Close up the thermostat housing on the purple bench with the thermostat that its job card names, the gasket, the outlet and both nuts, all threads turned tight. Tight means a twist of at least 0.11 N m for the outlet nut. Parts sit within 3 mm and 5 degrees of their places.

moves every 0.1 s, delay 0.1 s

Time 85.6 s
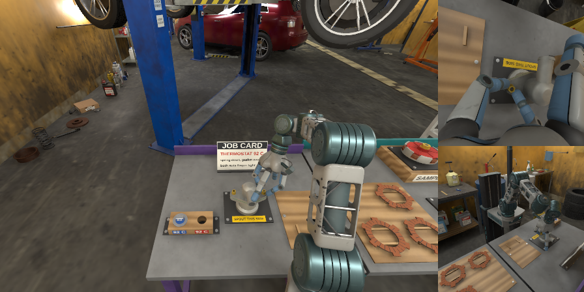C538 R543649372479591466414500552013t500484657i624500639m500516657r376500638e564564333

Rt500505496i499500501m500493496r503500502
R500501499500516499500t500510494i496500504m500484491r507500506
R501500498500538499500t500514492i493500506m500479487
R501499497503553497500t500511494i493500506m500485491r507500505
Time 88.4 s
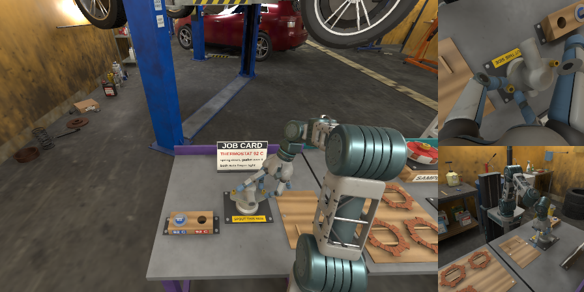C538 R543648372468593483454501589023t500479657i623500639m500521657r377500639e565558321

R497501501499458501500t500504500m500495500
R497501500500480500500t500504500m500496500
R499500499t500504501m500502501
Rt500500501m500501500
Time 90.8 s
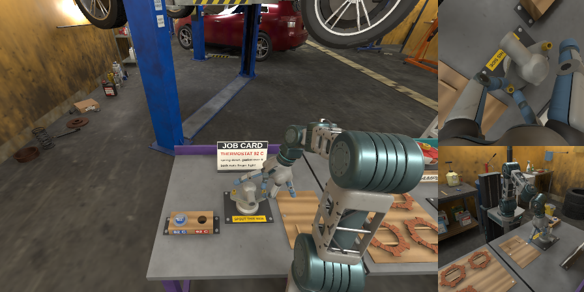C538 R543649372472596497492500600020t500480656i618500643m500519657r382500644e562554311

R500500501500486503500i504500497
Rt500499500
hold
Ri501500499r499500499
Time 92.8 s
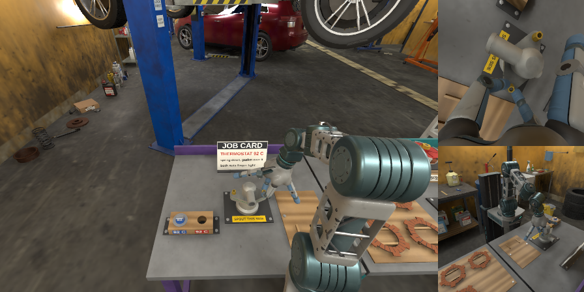C538 R543649372475597507527500596010t500485657i624500638m500514658r376500638e558553304

Rt500510494i498500501m500481489r501500501
Rt500520486i495500504m500466476r504500504
Rt500526481i493500506m500459466r507500506
R500500499501509501500i493500505m500460467r507500506
R500501498502524503500t500524483i493500505r507500506
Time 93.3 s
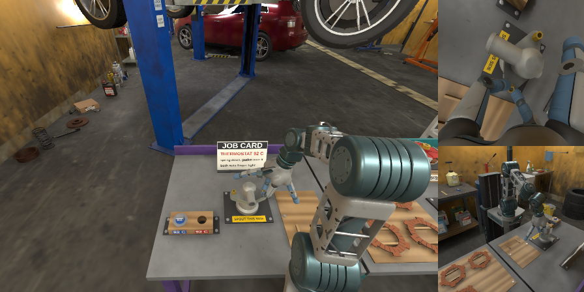C538 R543649372475597507527500596006t500487656i620500642m500512657r380500642e558553304

R500501498502532504500t500524484i493500505r507500505e498499479
R500502498502531505500i493500505r506500504
R500502498502527504500i493500505r505500504
R500502498502523503500i493500504r507500504
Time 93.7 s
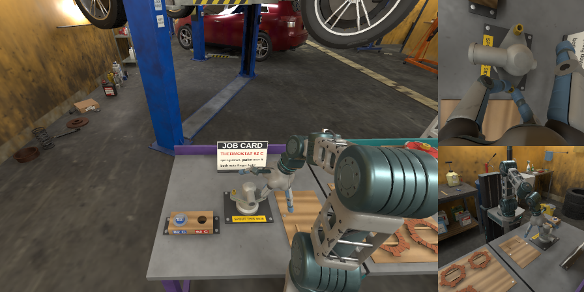C538 R543649372475595518558499582006t500488655i612500647m500513657r387500648e557553296

R500502498502519502500i493500504r506500504
R501502498501515502500i492500504m500459466r503500502
R501502499500510501500t500523485r504500502
Ri494500503r501500501
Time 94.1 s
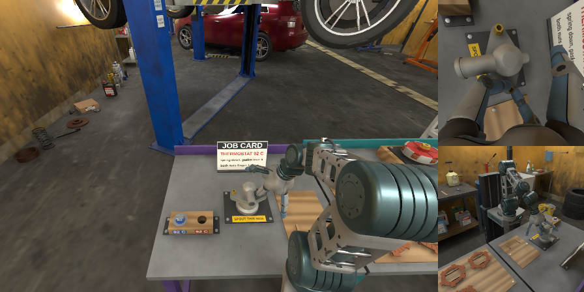C538 R543649372479593531581499558006t500488655i603500653m500513658r394500652e554553289

hold
Rr501500500
Rt500522486m500460468r498500498
Rt500511494i501500500m500479487r499500499
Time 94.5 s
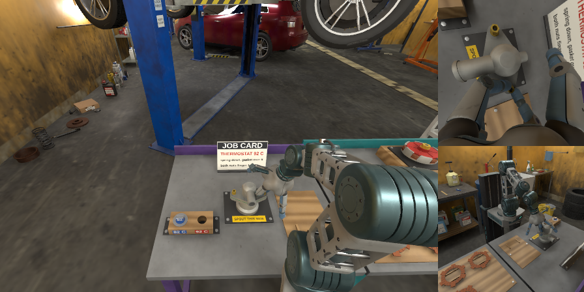C538 R543649371480593532584499555006t500488655i598500655m500513658r396500653e554553289

Rt500499500m500501500r499500500
Rt500498500m500503500
Rt500496500m500504500
Rt500492501i508500495m500508500r494500496
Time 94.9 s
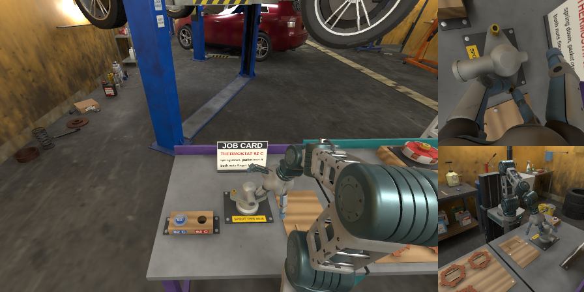C538 R543649371480593531584500555010t500486655i599500655m500515658r395500653e554553289

R500502500t500490502i515500491m500507500r493500495
Rt500489503i519500488m500504500r487500490
Rt500489504i516500489r491500493
R499501500498487498500t500489504i511500491
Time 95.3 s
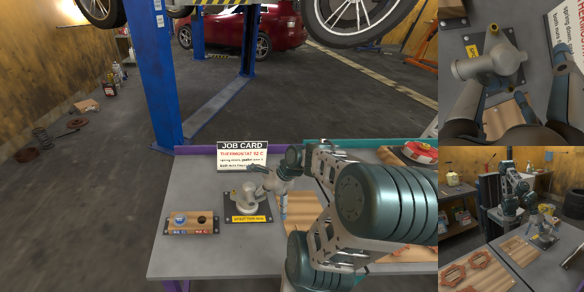C538 R543649372480593531584500554022t500481655i612500648m500522658r388500648e554553289

R500499501495468496500i506500494r494500494
R501500502494454494500t500492503i504500497r494500494
R501501503495449493500
R500501503498449496500t500498501
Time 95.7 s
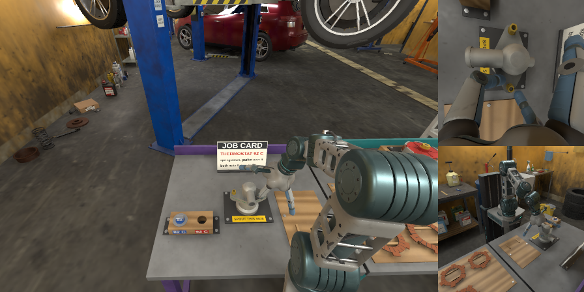C538 R543648371475595518558500582031t500471658i623500639m500522658r379500641e557553297

R500500503500450501500t500505499r499500500
R501500501500463503500t500508499r500500501
R501500501500483501500t500507499r499500500
R499500500500496500500t500504499
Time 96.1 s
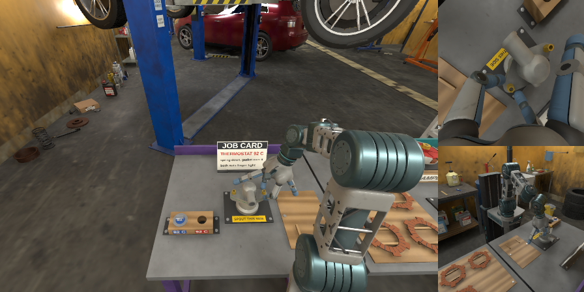C538 R543649372471596498493500600029t500474659i624500638m500522658r376500638e562554310

hold
Rt500501500
Rt500501500
Rt500502500m500498500
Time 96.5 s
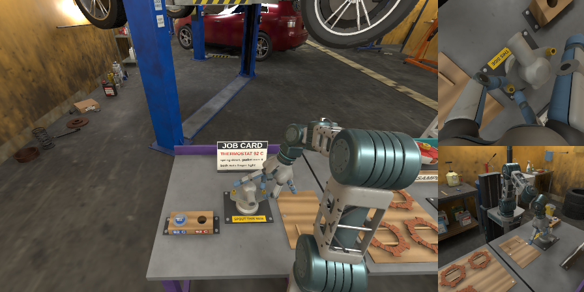C538 R543649372471596497490500599025t500478658i624500638m500522658r376500638e562555311

Rt500506500m500494500
hold
Rt500506500m500494500
Rt500506500m500494500
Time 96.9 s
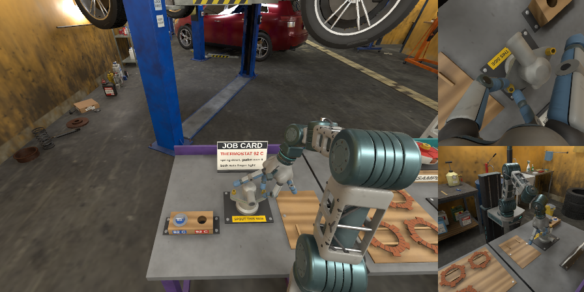C538 R543649372471596497490500599015t500483658i624500638m500517658r376500638e562555311

Rt500506500m500494500
Rt500502499m500497499
Rt500513492i498500502m500481488r502500502
Rt500523484i495500504m500466475r505500505
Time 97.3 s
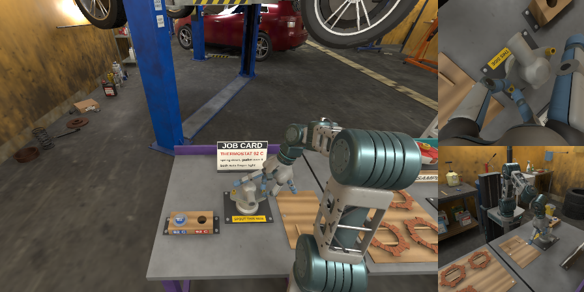C538 R543649372471596497490500600009t500486659i624500638m500515659r376500638e562555311

Rt500528479i493500506m500459466r507500506
Ri493500506r507500506
R499500500500510499500t500526482i493500505r507500505
R499501499500525496500i493500505m500460467r507500505
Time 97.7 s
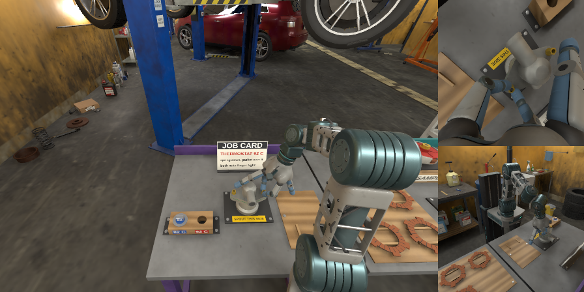C538 R543649372472596498492500600006t500488656i617500645m500514658r383500644e562555311

R500502499500534497500i493500505r507500505
R500502499500536501500i493500505r507500505
R500503499501534504500i493500505r507500505
R500503499502531504500
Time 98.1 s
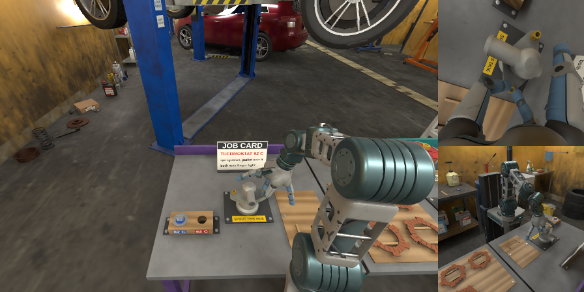C538 R543649372475596511538500593006t500489656i608500651m500514658r391500650e559553303

R500503499502528504500t500525483i499500500r502500501
R500503499502525504500i503500498r499500499
R501503499502522503500
R501503499501519502500i498500501r502500501
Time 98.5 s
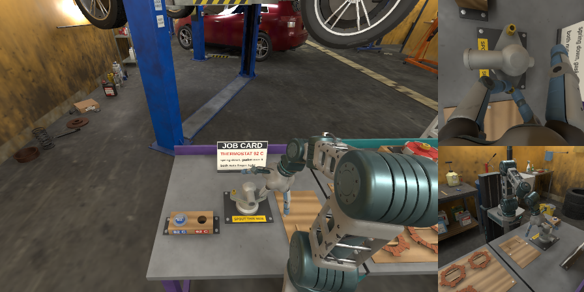C538 R543649372476594524570499572006t500489656i607500652m500514658r394500652e556553295

R501503499501515502500i498500501m500459466r504500502
R501503500501512501500
R501502500500508501500i498500501r504500502
hold
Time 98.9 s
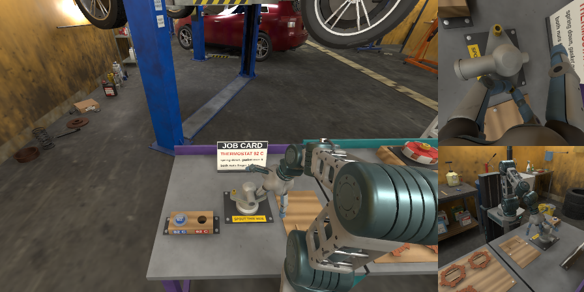C538 R543649371480593531583499556006t500489655i605500652m500514658r397500653e554553289

Ri497500502r504500502
hold
Rt500523484m500461468
Rt500512493i500500499m500479487r500500499
